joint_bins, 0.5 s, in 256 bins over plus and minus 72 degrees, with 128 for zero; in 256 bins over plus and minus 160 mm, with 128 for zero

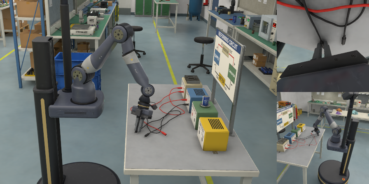R joints 24 49 99 -33 42 129, 387 -232 15, -22 -30 -93, 81 -59 0, 11. Torso joints 504. Base. Camera 343 -1799 853, 2 93 -37, 100 -1 3

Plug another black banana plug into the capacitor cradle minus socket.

127 124 128 130 131 125 0 128 128 128 128
